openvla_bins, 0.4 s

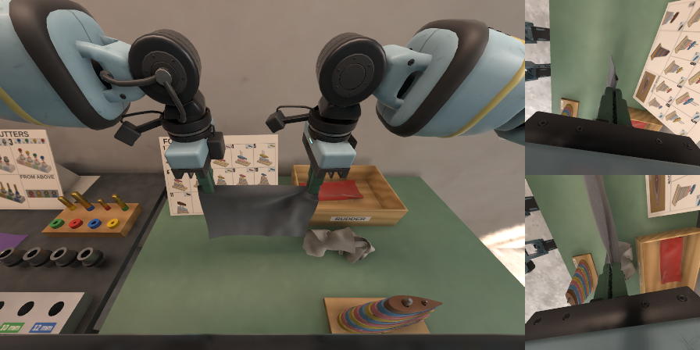R 104 22 358, 0 74 68, -4 -68 74, 3. L -109 22 354, 1 73 69, -3 -68 73, 3. Base. Head 0 43. Camera 588, 0 -73 -68

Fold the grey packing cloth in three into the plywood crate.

128 128 128 128 128 128 12 128 128 128 128 128 128 12 142 73 129 128 128
